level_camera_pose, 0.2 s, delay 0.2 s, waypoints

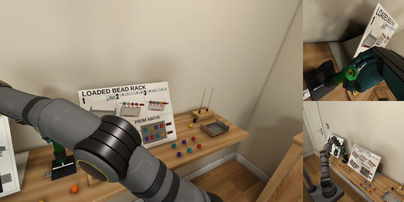R -296 354 403, -1 100 0, 58 0 82, 30, tips 9 17 104, 18 61 105, 3 60 105. Base. Camera 516, 3 44 90, 100 -7 0
R426588351499600500558500582030t500500500i500500500m500500500 B500500500

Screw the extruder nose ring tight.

R426585351499600500557500582033t501500500i499501500m500503500 B500499500
